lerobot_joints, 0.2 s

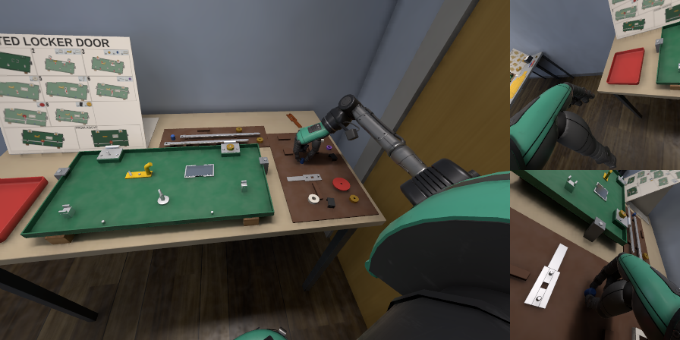R joints 36 56 -15 60 91 -82 -78, 500 -480 20, 0 0 -100, 53 85 0, 3, tips 15 34 124, 16 59 125, 6 44 70, -10 40 61, -21 39 55. L joints 70 106 -49 131 78 -73 51, 399 399 260, 1 -1 -100, -94 -34 -1, 96, tips 15 12 123, 21 -106 124, 4 -106 125, -13 -107 122, -28 -104 102. Torso joints 265. Base. Head -30 40. Camera 118 -42 497, 60 -38 -70, -49 -87 5
{"right_j1.pos": 36.0, "right_j2.pos": 55.8, "right_j3.pos": -14.9, "right_j4.pos": 59.9, "right_j5.pos": 91.0, "right_j6.pos": -81.7, "right_j7.pos": -77.6, "right_grip.pos": 3, "right_thumb_x.pos": 14.9, "right_thumb_y.pos": 33.7, "right_thumb_z.pos": 124.1, "right_index_x.pos": 15.6, "right_index_y.pos": 58.6, "right_index_z.pos": 125.2, "right_middle_x.pos": 6.5, "right_middle_y.pos": 43.8, "right_middle_z.pos": 69.6, "right_ring_x.pos": -9.6, "right_ring_y.pos": 40.2, "right_ring_z.pos": 61.1, "right_little_x.pos": -20.8, "right_little_y.pos": 39.4, "right_little_z.pos": 55.4, "left_j1.pos": 70.2, "left_j2.pos": 105.8, "left_j3.pos": -48.9, "left_j4.pos": 130.8, "left_j5.pos": 77.7, "left_j6.pos": -72.8, "left_j7.pos": 51.2, "left_grip.pos": 100, "left_thumb_x.pos": 15.1, "left_thumb_y.pos": 12.0, "left_thumb_z.pos": 123.1, "left_index_x.pos": 21.1, "left_index_y.pos": -105.7, "left_index_z.pos": 124.2, "left_middle_x.pos": 4.0, "left_middle_y.pos": -106.2, "left_middle_z.pos": 125.3, "left_ring_x.pos": -12.5, "left_ring_y.pos": -106.9, "left_ring_z.pos": 121.5, "left_little_x.pos": -28.1, "left_little_y.pos": -104.4, "left_little_z.pos": 102.2, "t1.pos": 265.1, "forward.pos": 0.0, "left.pos": 0.0, "turn_left.pos": 0.0, "pan.pos": -29.7, "tilt.pos": 39.6}

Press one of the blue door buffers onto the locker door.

{"right_j1.pos": 36.0, "right_j2.pos": 55.7, "right_j3.pos": -14.9, "right_j4.pos": 59.9, "right_j5.pos": 91.0, "right_j6.pos": -81.7, "right_j7.pos": -77.6, "right_grip.pos": 0, "right_thumb_x.pos": 17.1, "right_thumb_y.pos": 54.9, "right_thumb_z.pos": 116.4, "right_index_x.pos": 18.8, "right_index_y.pos": 38.0, "right_index_z.pos": 116.7, "right_middle_x.pos": 6.5, "right_middle_y.pos": 43.7, "right_middle_z.pos": 67.6, "right_ring_x.pos": -9.7, "right_ring_y.pos": 40.1, "right_ring_z.pos": 59.9, "right_little_x.pos": -20.8, "right_little_y.pos": 39.2, "right_little_z.pos": 54.6, "left_j1.pos": 70.2, "left_j2.pos": 105.8, "left_j3.pos": -48.9, "left_j4.pos": 130.8, "left_j5.pos": 77.7, "left_j6.pos": -72.8, "left_j7.pos": 51.3, "left_grip.pos": 100, "left_thumb_x.pos": 15.1, "left_thumb_y.pos": 12.0, "left_thumb_z.pos": 123.1, "left_index_x.pos": 21.1, "left_index_y.pos": -105.7, "left_index_z.pos": 124.2, "left_middle_x.pos": 4.0, "left_middle_y.pos": -106.2, "left_middle_z.pos": 125.3, "left_ring_x.pos": -12.5, "left_ring_y.pos": -106.9, "left_ring_z.pos": 121.5, "left_little_x.pos": -28.1, "left_little_y.pos": -104.4, "left_little_z.pos": 102.2, "t1.pos": 265.1, "forward.pos": 0.0, "left.pos": 0.0, "turn_left.pos": 0.0, "pan.pos": -29.6, "tilt.pos": 39.6}
